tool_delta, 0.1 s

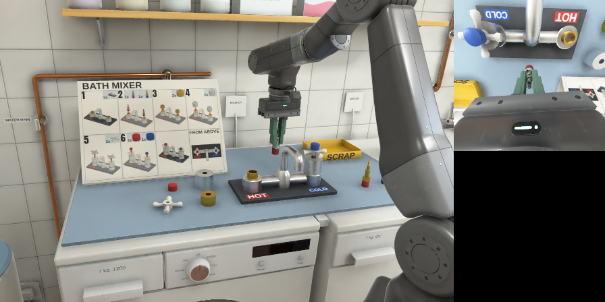R 154 338 987, -1 100 0, -93 -1 -37, 12. Base. Camera 471, 1 36 93, 100 -3 0

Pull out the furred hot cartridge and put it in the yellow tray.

R478452503501500537488 B500500500
